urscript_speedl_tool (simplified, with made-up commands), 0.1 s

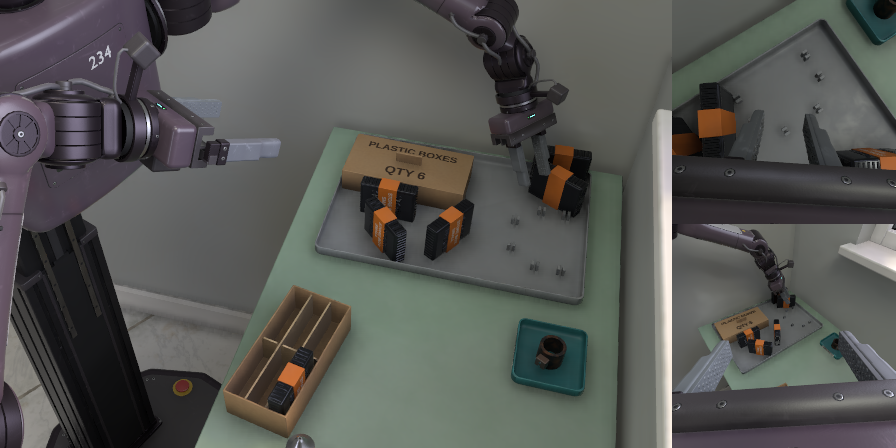R -113 573 715, 73 42 54, 63 -13 -76, 110. L 344 924 1024, 28 86 -42, -81 -2 -59, 40. Base. Camera 1052, 0 72 70, 100 0 0

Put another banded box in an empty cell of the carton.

right: speedl(in_tool([0.000, 0.000, 0.000, 0.00, 0.00, 0.00]), a=5)
right: rq_move(0)
left: speedl(in_tool([-0.022, -0.231, 0.003, 0.27, -0.08, -0.38]), a=5)
left: rq_move(163)
set_base([0.000, 0.000, 0.00])
